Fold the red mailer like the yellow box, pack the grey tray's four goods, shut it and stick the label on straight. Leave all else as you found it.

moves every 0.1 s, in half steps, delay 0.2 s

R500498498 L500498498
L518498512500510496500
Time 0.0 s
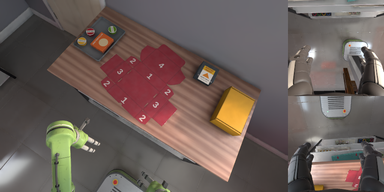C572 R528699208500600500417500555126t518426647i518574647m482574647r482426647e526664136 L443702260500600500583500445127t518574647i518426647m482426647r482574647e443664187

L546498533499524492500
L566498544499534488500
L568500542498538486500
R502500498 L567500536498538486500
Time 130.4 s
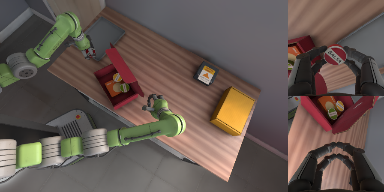C572 R527697308480577560520443580000t519494647i518508647m482508647r482494647e465665255 L437712383513599506462500592040t519526646i518470646m482471646r482526646e369678340

Rt500504498i500495497m500494497r500507497 L555500423500476498500
Ri500495498m500495498 L558498416500490498500
Rt500503499i500496498 L560496410
Rm500495498r500505498 L560496410
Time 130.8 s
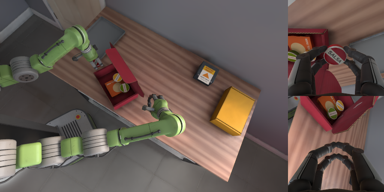C572 R527698309481577560520443580000t519495646i518507647m482507647r482495647e465665255 L449712366512599508446499584040t519526646i518470646m482471646r482526646e374677335

L560498410
L560502412
Rt500503498r500505497 L555518419
Rm500496497 L546542432
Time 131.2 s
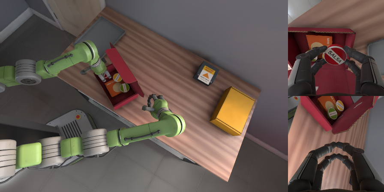C572 R527697308481577560520443580000t519495647i518507647m482507647r482495647e465665255 L462712347511599508446499584040t519526646i518470646m482471646r482526646e382674330

L527572458
Rt500502499m500496498 L508588485
Ri500496498r500504498 L498570500
L495538505
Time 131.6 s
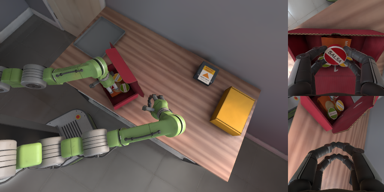C572 R528698308481577561520443579000t519494646i518507646m482508646r482495646e465665255 L469725337511599508446499584040t519526646i518470646m482471646r482526646e386680327

L496514502
hold
L498498500
hold
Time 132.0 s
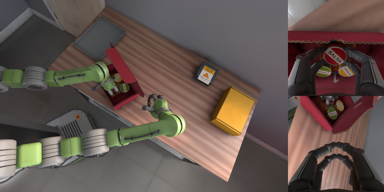C572 R527697308481577560520443580000t519494646i518507646m482508646r482495646e465665255 L468731337512599508446500584040t519526646i518470646m482471646r482526646e385682327

Rm500496498 L496498502
hold
R494496503 L496498502
L494498503
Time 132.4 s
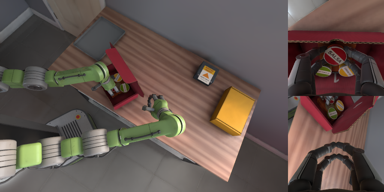C572 R527698308481577561520443579000t519494646i518507646m482508646r482495646e465665255 L468731338512599508446500584040t519526646i518470646m482471646r482526646e385682327

hold
R494498501 L496498502
hold
hold
